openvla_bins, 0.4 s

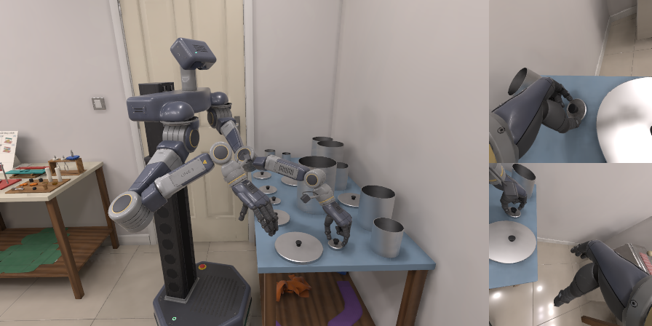R 40 182 792, 3 94 33, 84 16 -52, 96, tips 15 -12 123, 21 106 124, 4 106 125, -13 107 122, -28 104 102. L 337 281 952, 3 94 33, -68 -22 70, 24, tips 15 -20 125, 15 -74 126, 7 -44 74, -10 -40 66, -21 -39 59. Base. Camera 1378, -3 -94 -33

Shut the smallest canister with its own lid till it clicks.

128 128 128 128 128 128 255 128 128 128 128 128 128 128 128 128 128 128 128 128 128 128 130 130 129 121 125 137 22 128 117 128 128 137 128 128 128 128 128 128 128 128 128 128 128 128 128
